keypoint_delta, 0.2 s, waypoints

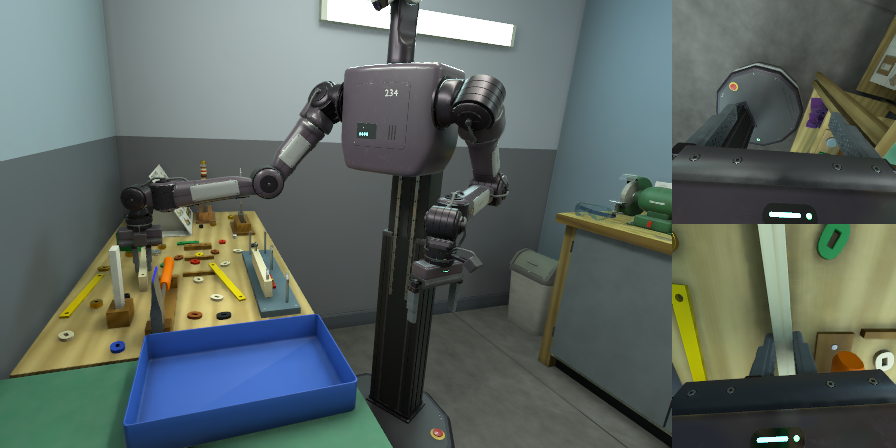R -544 432 1038, 0 100 0, 91 0 41, 19. L 239 401 781, 0 100 0, -87 0 -49, 110. Base. Camera 1252, 1 26 97, 100 -5 0

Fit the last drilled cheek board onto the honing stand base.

R500471500516501508482501493 L500500500 B500500500
